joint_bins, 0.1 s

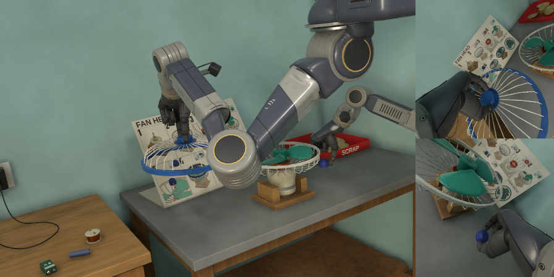R joints 5 6 -21 105 13 -75 -17, 441 -59 75, 1 0 -100, 82 57 0, 14, tips 15 26 124, 15 66 125, 7 44 63, -10 41 57, -22 41 51. L joints 82 60 -53 99 73 -91 -19, 443 411 270, 0 0 -100, -94 34 0, 33, tips 16 -22 124, 24 -71 126, 6 -71 125, -10 -43 56, -22 -42 51. Torso joints 595. Base. Camera -560 848 541, 86 -43 -25, -47 -87 -12

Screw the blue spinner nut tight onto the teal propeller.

129 137 129 131 137 114 119 0 128 128 128 128 128 128 128 128 128 127 129 127 128 128 128 128 128 128 128 128 128 128 49 128 128 128 128 128 128 128 128 128 128 128 128 128 128 128 128 128 128 128
